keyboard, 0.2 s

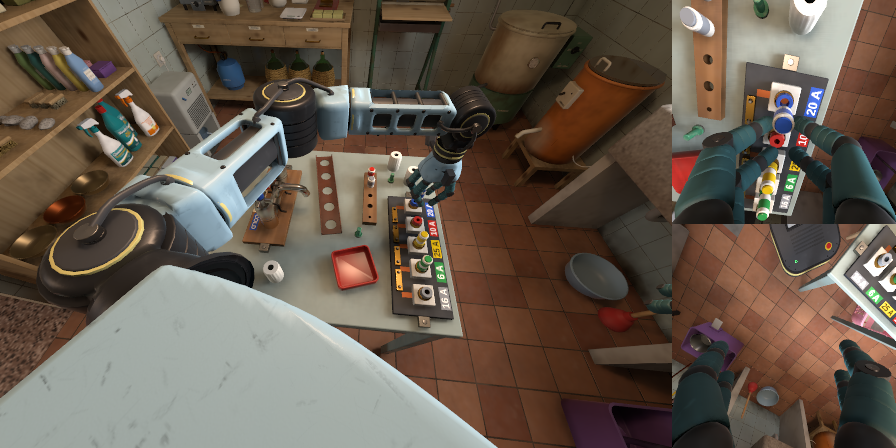R 454 288 20, 0 100 0, -54 0 84, 112, tips 19 -66 131, 19 66 131, -19 66 131, -19 -66 131. L 225 443 369, 0 100 0, 100 0 9, 17, tips 18 16 132, 19 -18 131, -19 -14 130, -19 13 130. Base. Head 35 57. Camera 542, 0 84 54, 100 0 0

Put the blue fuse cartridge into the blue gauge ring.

L> f1 w2 x15 thumb 0 1 0 middle 0 -1 0 ring 0 1 1
